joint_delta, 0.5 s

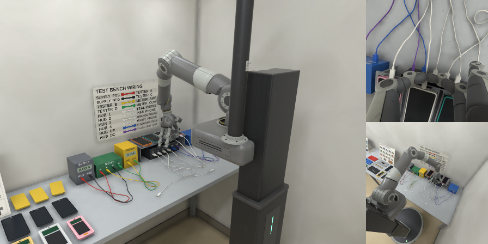R joints -10 67 -33 78 -138 -56 70, 654 -170 110, -12 -17 -98, -17 97 -15, 0, tips 0 -13 159, 30 108 170, 0 6 161, -30 108 170. Torso joints 879. Base. Camera -559 854 721, 71 -64 -30, -67 -74 1

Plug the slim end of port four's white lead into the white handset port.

R492487499524502519482530t500483500i500514489m500518499r500514489 B501500501
